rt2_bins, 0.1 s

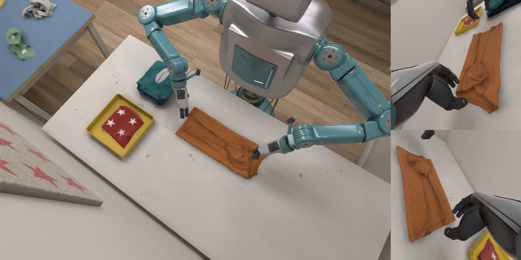R 421 -170 118, 0 1 -100, 81 58 1, 41, tips 15 19 124, 21 75 125, 4 75 125. L 411 234 128, 0 0 -100, -75 66 0, 41, tips 15 -19 124, 21 -75 126, 4 -75 126. Base. Camera 779 194 1196, -26 -23 -94, -57 82 -5

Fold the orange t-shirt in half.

0 126 128 128 128 127 134 145 128 128 128 128 128 128 128 128 128 131 119 127 128 128 123 146 128 128 128 128 128 128 128 128 128 128 128 128
